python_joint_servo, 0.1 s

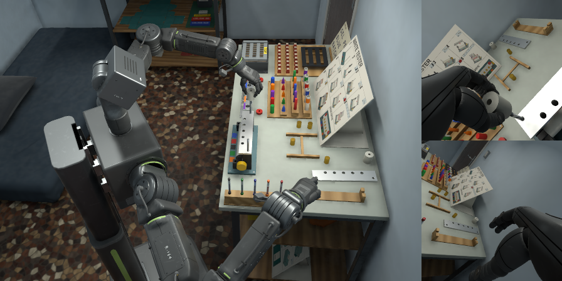R joints 131 103 -111 122 97 -54 -5, 442 -372 292, 31 14 -94, 85 40 34, 71, tips 13 -3 105, 20 81 105, 5 81 106, -8 34 56, -18 33 50. L joints 109 49 -110 95 101 -47 2, 579 171 220, -1 0 -100, -74 67 0, 23, tips 12 -22 104, 20 -58 105, 4 -57 105, -9 -35 47, -18 -35 43. Torso joints 698. Base. Camera 3 -847 1190, 25 64 -72, 90 -43 -7
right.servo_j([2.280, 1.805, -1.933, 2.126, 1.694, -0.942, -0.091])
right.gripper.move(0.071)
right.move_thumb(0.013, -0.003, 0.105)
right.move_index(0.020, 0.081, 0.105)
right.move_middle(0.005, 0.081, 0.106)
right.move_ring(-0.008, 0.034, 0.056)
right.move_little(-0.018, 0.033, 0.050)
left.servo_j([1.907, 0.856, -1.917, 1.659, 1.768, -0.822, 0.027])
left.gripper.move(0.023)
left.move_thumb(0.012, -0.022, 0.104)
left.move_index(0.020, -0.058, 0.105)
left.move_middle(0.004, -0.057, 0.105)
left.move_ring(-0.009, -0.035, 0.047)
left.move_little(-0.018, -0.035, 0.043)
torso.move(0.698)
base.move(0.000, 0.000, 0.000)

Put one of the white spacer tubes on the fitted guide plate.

right.servo_j([2.281, 1.806, -1.933, 2.126, 1.694, -0.942, -0.091])
right.gripper.move(0.072)
right.move_index(0.020, 0.082, 0.106)
right.move_middle(0.005, 0.082, 0.106)
right.move_little(-0.017, 0.033, 0.050)
left.servo_j([1.899, 0.857, -1.920, 1.657, 1.758, -0.812, 0.027])
left.gripper.move(0.007)
left.move_thumb(0.015, -0.048, 0.094)
left.move_index(0.018, -0.043, 0.101)
left.move_middle(0.004, -0.045, 0.100)
left.move_ring(-0.009, -0.035, 0.048)
